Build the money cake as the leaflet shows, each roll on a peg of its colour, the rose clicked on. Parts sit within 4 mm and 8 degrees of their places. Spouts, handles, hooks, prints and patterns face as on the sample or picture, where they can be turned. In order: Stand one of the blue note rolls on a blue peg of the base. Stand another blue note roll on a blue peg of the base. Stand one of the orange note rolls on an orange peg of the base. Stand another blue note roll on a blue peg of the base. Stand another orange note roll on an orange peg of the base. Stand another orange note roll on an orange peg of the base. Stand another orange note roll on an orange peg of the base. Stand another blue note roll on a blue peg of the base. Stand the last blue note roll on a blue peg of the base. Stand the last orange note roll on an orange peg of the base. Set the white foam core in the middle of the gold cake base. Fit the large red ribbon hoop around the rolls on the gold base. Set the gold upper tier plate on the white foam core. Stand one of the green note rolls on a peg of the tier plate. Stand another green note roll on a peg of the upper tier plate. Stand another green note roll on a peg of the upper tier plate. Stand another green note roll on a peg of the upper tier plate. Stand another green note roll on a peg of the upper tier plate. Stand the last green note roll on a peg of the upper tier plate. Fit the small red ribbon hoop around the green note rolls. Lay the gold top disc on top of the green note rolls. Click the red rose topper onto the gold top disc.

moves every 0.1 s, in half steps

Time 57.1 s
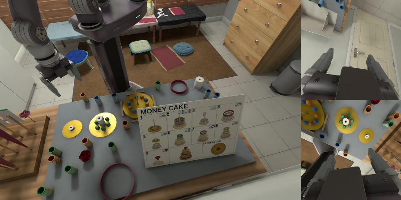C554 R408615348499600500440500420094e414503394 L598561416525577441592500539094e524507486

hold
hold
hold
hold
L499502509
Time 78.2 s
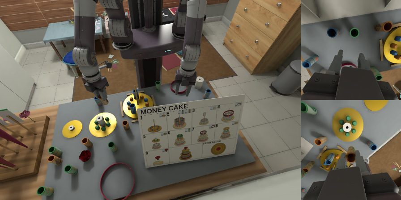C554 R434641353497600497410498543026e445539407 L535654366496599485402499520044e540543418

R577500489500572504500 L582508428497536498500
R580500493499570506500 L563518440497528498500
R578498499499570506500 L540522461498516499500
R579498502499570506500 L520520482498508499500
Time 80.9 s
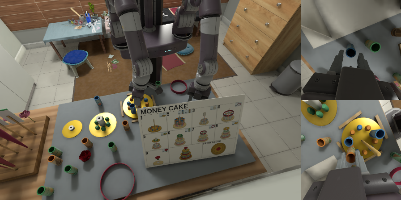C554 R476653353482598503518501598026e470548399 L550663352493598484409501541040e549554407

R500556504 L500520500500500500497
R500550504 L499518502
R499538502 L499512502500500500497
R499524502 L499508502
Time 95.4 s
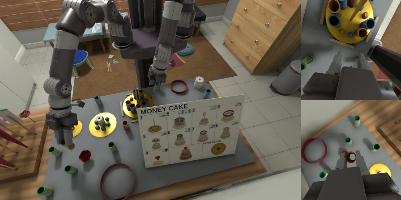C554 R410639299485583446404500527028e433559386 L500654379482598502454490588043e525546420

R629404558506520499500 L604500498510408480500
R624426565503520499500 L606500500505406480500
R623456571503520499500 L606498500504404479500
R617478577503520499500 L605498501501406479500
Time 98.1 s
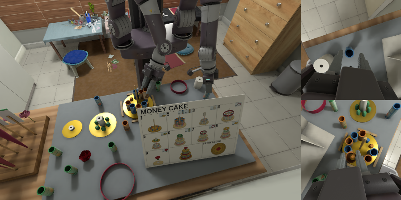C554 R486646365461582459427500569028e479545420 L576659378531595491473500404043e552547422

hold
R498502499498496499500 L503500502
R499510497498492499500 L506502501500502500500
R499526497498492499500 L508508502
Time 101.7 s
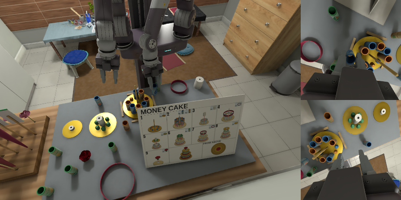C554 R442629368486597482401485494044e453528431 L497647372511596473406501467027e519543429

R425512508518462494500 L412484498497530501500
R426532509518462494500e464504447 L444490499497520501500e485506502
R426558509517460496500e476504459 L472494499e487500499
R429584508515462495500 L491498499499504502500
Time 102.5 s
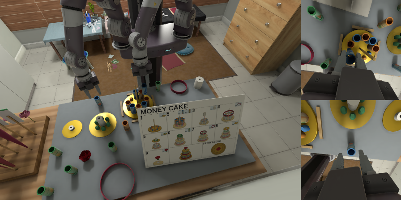C554 R416657370501600499414500448044e434542407 L486645371507595470402501479027e513544429

R492526505502494501500
R499508502
hold
R501500503500500500500
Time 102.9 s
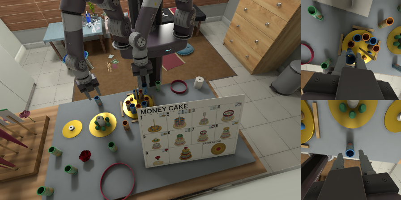C554 R415659370500600499415500447044e432544405 L486645371507595470402501478027e513544429

hold
hold
hold
R502496501
hold
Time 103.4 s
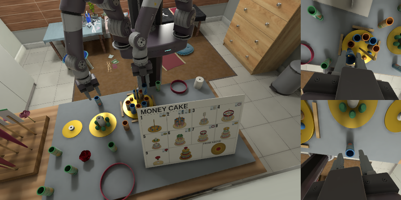C554 R415659370500600500415500447044e432544405 L486645371507595470402501478027e513544429

R502498501 L503498502
hold
hold
hold
R502504504 L503504502
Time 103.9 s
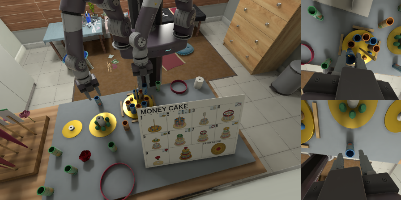C554 R415660370500600500415500447044e432544405 L486645371507595470402501478027e514544429

R504512505 L503512502
R505516503 L502526501
R505518503500500500497 L502540501
R502518504 L502552501
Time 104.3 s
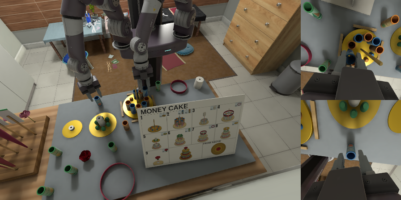C554 R416664371500600500415500447041e431546403 L487652371508595470402501478027e512547427

R502518504499500502497 L501556503
R502516501 L501550503
R503512502500500500497 L502538504
R502506501 L502524501
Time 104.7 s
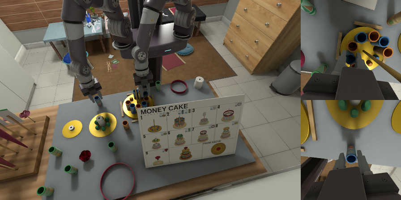C554 R416667371500600500415500447035e431549401 L487662371507595470402501478027e509553424

R501502503500500500497 L502514501498500499510
R501500503 L501504503498500499509
R501500503498500499497
hold
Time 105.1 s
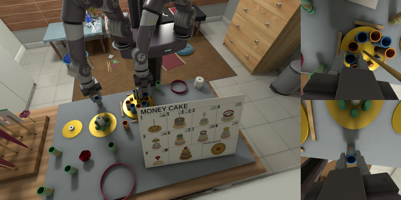C554 R416668371500600500415500447029e430549401 L487664371508595470402501478036e508555423

R502498501500500500497
L502498501
R503496502499502502500
R503496502499504502497 L502492501
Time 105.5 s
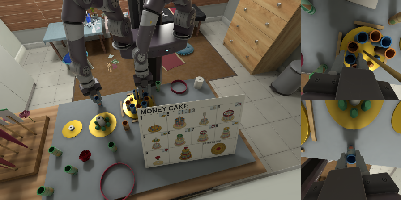C554 R416668370500600499415500447027e431549401 L487664371508595470402501478036e508555423

R505496503500510500500 L502480504
R513492501500526500500 L507456504501498503500
R523486500500546500500 L515432507501494506500
R535480500500568500500 L538412514502482513500
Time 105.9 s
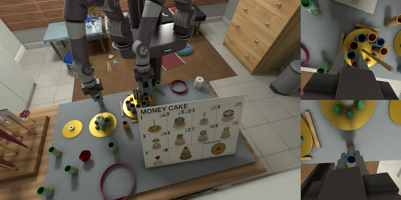C554 R420666370500600499405500470026e432548401 L489653372506595470403498475036e512549426

R546476502501586498500 L564404523504468521526
R551474501501598498500 L591418535505452529500
R552474499501602498500 L610444542510442534500
R551472496500606500500 L623470545513436536500
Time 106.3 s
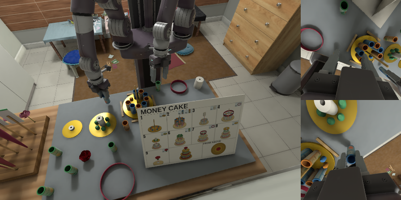C554 R430661370500600500408500540026e439544403 L508638380494596474420480443062e529535438

R550472498500606500500 L625486544515434537500
R552474499501606498500 L627496545517432537500
R552474499499606497500 L628500548521432534500
R552474499499606497500 L629506549524434534500
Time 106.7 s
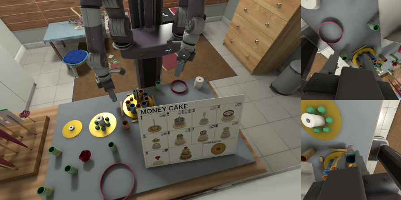C554 R441655370500600499463501593026e446540406 L534638390478595480463473411062e544531446

R552472499500606500500 L628516548527434533500
R552472499501606498500 L623540548529436532500
R551474496501606498500 L617564546532440529500
R549476497501602498500 L600576540529450522500
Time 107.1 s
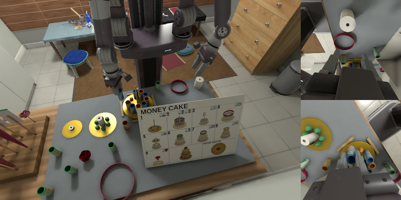C554 R452650369500600500538500593026e452537410 L559647400462592486511489401062e559535442

R546476498501594498500 L579576532523460516500
R538480500500578500500 L549556523515474509500
R528484501500560500500 L525530513508486502500
R515490502499536497500 L509512508
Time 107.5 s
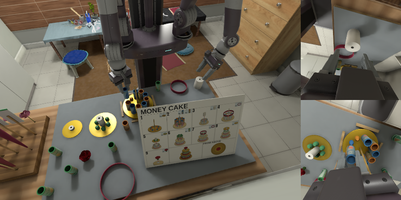C554 R459646369499600499579501561026e455535412 L568657403458590487527499404062e572543435

R506496501499518497500
L499500502500500500500
hold
R499498502
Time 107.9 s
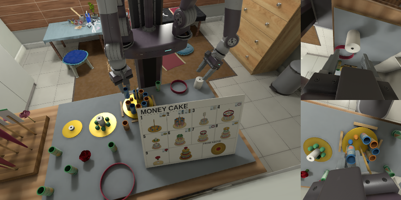C554 R460646369500600499582500558026e456535412 L568657403458590487527499404062e572544435

hold
hold
hold
L497498501
hold
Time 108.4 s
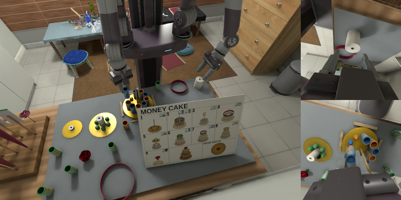C554 R460646369500600499582500558026e456535412 L568657403458590487527499404062e572544435

hold
hold
R498504503502500501500
R497510505502502504500
R497526505
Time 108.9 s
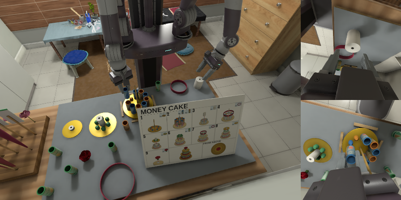C554 R459647369499600500582500557026e456536411 L568657403458590487527499404062e572544435

R498542503
R499556502
R500558500
R499552502
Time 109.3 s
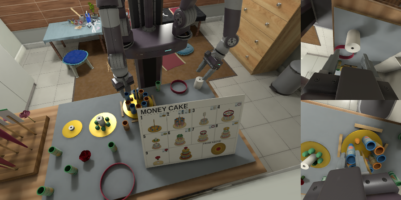C554 R459657369499600501582501557026e457542404 L568657403458590487527499404062e572544435

R499540502
R499524502
R499512502500500500510
hold
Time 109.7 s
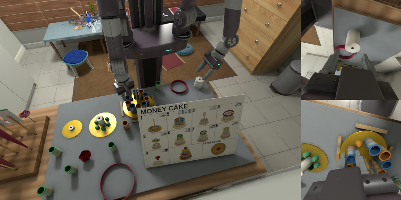C554 R459665369499600501582500557027e457545400 L568657403458590487527499404062e572544435

R499502502
hold
R499496502
R499488502
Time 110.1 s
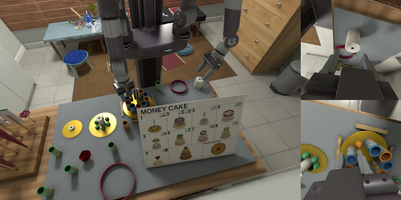C554 R459665369499600501582500557036e457546400 L568657403458590487527499404062e572544435

R500478500498500499508
R501460494498496499500
R502448482498490496500
R501456453496476488500 L499498502
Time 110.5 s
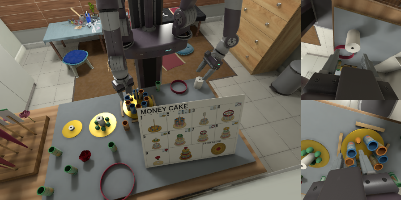C554 R460657367500600500580500560044e456541404 L568657403458590487527499404062e572544435

R503472419493460481500
R503488389487446475500
R504496371481438474500
R505508378478442475500
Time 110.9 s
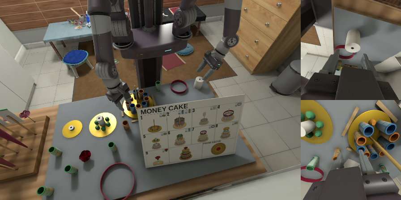C554 R461654346517599495553495585044e452547395 L568657403458590487527499404062e572544435

R504516402479452480500
R501520437484470488500
R500520469490484494500
R501514491
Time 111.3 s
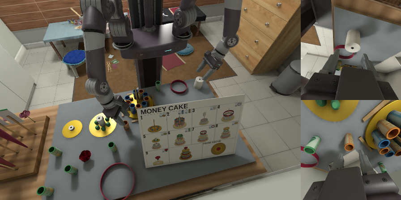C554 R461658331528596492530500595044e448556387 L568657403458590487527499404062e572544435

R501504498
hold
hold
R499512502498500499497
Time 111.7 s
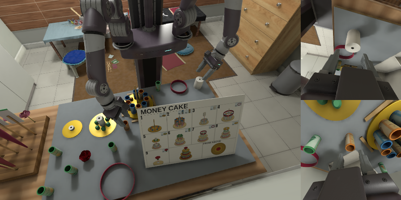C554 R461659330528595491530500595043e448557386 L568657403458590487527499404062e572544435

R501524503499500497496
R501532503499500497497
R499532502
R499526502500500500497
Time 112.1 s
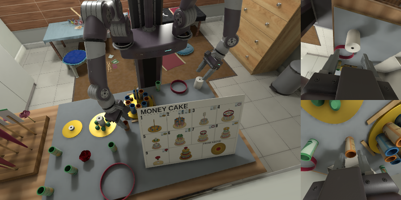C554 R461666330530595491530500596034e448561384 L568657403458590487527499404062e572544435

R501514503
R501504503499500502497
hold
R499498502498500499497
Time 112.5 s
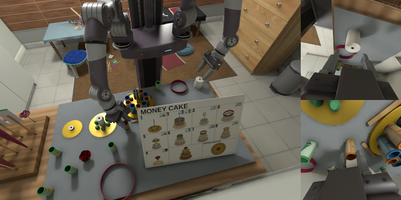C554 R461667330529595490530501596031e448562383 L568657403458590487527499404062e572544435

hold
R499498502500500500497
hold
hold
hold
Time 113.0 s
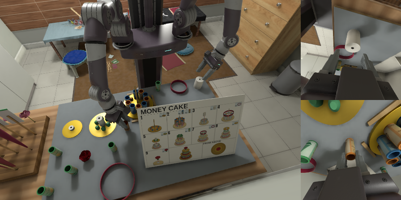C554 R461667330530595490530501595027e448562383 L568657403458590487527499404062e572544435

R499494502500500500497
R499484502500500500496
R495462509500496500508
R488440519500490500500
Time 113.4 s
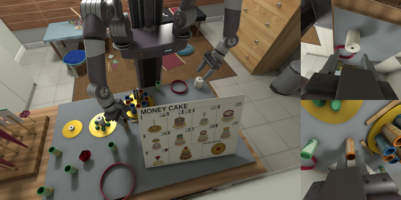C554 R461662331530595491528501596025e448560385 L568657403458590488527499404062e572544435

R472418546501476503500
R456408576500462504500
R455414604501446506500
R468432621502434504500
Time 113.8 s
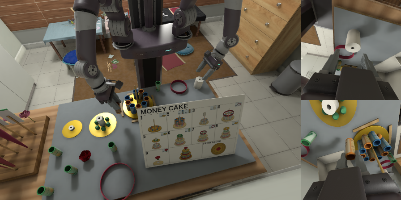C554 R453646345528596497503503600026e445546398 L568657403458590488527499404062e572544435

R501458625503430502500
R536480621506430499500
R557502606507438497500
R562516585505450496500
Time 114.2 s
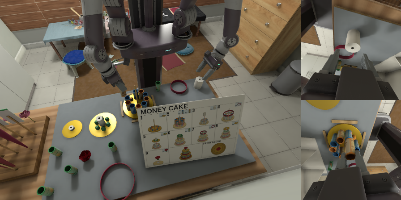C554 R458642369526596512457501590026e448537410 L568657403458590488527499404062e572544435

R545522556502468497500
R526520530502482497500
R509512512
hold
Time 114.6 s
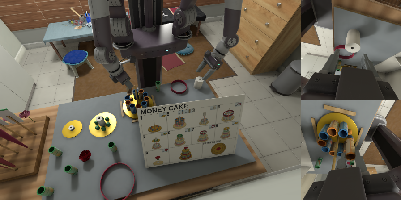C554 R464646376525595518443500582026e451538410 L568657403458590488527499404062e572544435

hold
hold
R501498503
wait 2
R501500503
hold
R501498503
hold
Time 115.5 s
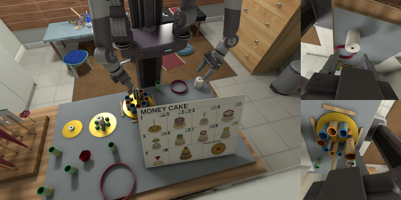C554 R465646377525595518443500582026e451538410 L568657403458590487527499404062e572544435

hold
R499504502499506502500 L497508501
R496512502499512502500 L497516498
R497526501500510500500 L497522498
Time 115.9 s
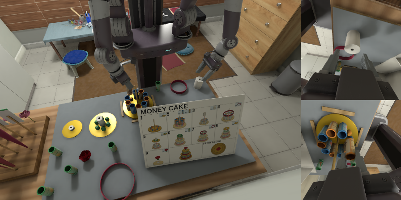C554 R465647377525595516446500584026e451538410 L567659403458590488527499404062e573545434

R499542502 L498522499501500498497
R499554502 L500524500
R499558502 L498524499500500500497
R500550500 L499520502
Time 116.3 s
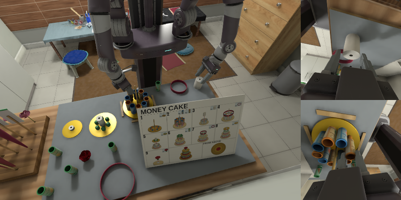C554 R465659377526595517448500585026e451544403 L567665402458590488527500404056e575549431

R499540502 L499514502500500500500
R498524503 L499510502
R499512502 L499506502
R500504500
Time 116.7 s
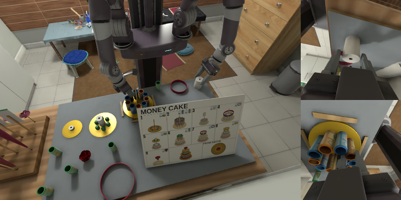C554 R465664377526595516448500585026e451548400 L567667402458590488527500404056e575551429

hold
hold
R499500502500500500510 L500500500500500500497
L500500500500500500496
hold
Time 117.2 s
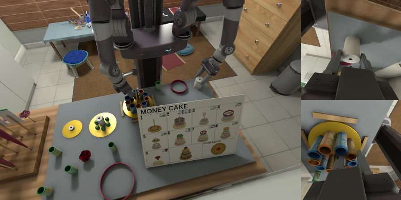C554 R465664377526595516448500585036e451549399 L567667402458590488527500404052e576551429

L499498502500500500497
hold
R501498503 L501498503500500500497
hold
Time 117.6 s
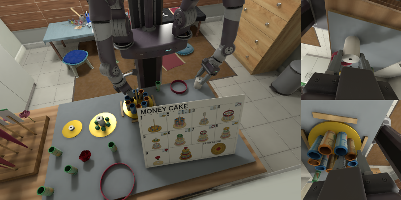C554 R465664377526595516448500585036e451548399 L567667402458590488527500404046e576551429

L499498502500500500497
hold
hold
hold
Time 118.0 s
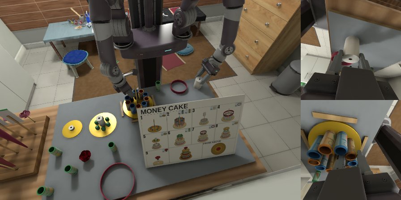C554 R465664377526595516448500585036e451548399 L567667402458590488527500404044e576551429

L499498502500500500497
L499500502500500500496
L499500502498500499508
L499500502498500499508
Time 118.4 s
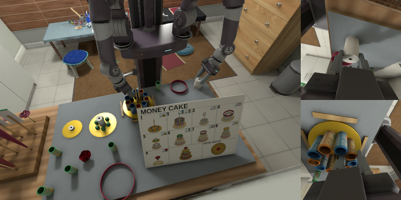C554 R465664377526595516448500585036e451548399 L567667402458590488527500404041e575551429

L501498503500500500500
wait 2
R499498502
hold
L500500500500500500508
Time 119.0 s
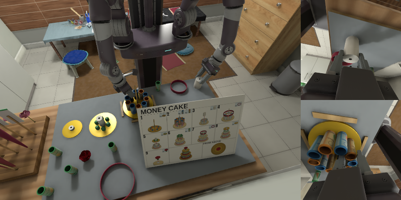C554 R465664377526595516448500585036e451548399 L567667402458590488527500404041e576551429

hold
L499498502
hold
R499494502 L499496502500500500508
R499484502 L499490502
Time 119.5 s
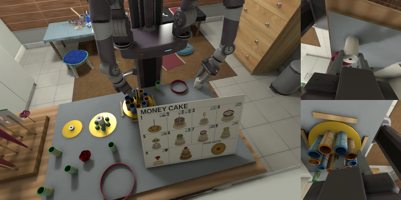C554 R465664377526595516448500585036e451548400 L567667402458590488527500404039e575551429

R496470500 L496472500498500499500
R489456498499496502500 L489446498
R467458496492484505508 L470420491
R437474492483466508500 L443400481
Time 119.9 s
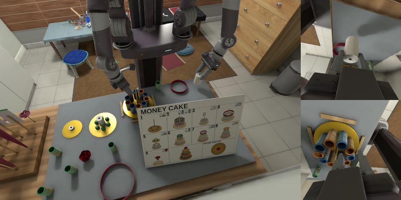C554 R460656376523596514441502581044e450543404 L563654401459591488527499404039e570543434

R404490483478448512500 L409388468501502503500
R380498478475436518500 L382384458501504503500
R374502476476434520500 L363386451
R388502483482440522500 L357394450500504504500
